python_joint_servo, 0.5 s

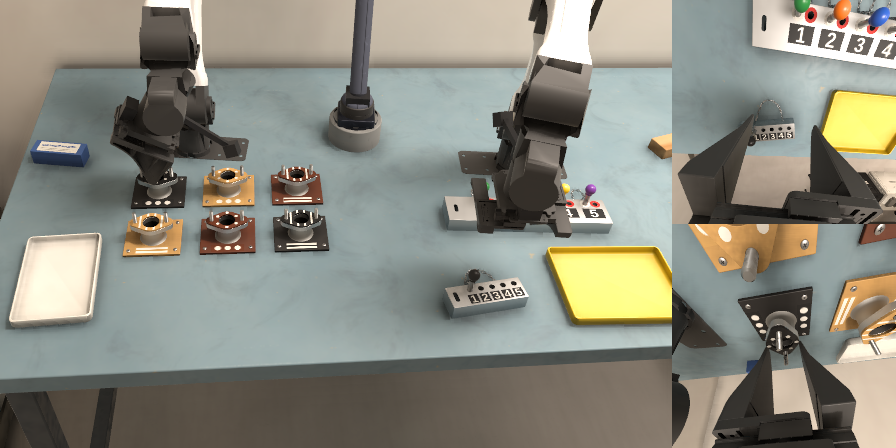R joints 3 -31 143 67 120 84, 196 -339 50, 4 -49 -87, 99 14 -4, 38. L joints 15 14 91 78 90 14, 331 218 112, -4 2 -100, 2 100 2, 75. Camera 1092 -63 793, -73 3 -68, -2 100 6
right.servo_j([0.056, -0.533, 2.499, 1.161, 2.088, 1.469])
right.gripper.move(0.038)
left.servo_j([0.260, 0.249, 1.587, 1.353, 1.577, 0.240])
left.gripper.move(0.075)

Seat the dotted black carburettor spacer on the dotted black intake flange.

right.servo_j([0.051, -0.529, 2.527, 1.150, 2.065, 1.458])
right.gripper.move(0.053)
